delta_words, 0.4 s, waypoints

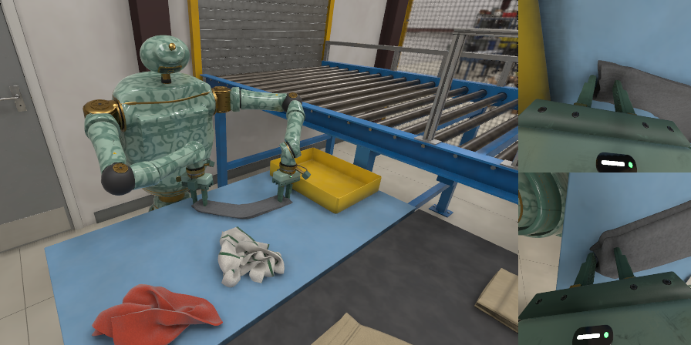R -215 640 969, 6 100 -2, 94 -6 -32, 34. L 119 640 1016, -6 100 -4, -78 -7 -62, 32. Base. Camera 655, 1 46 89, 100 -3 0

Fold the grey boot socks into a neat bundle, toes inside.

R right 10 down 2 near 4 tipnear 1 tipright 2 close 26 L left 7 down 3 near 5 tipnear 1 tipleft 2 close 31 B500500500
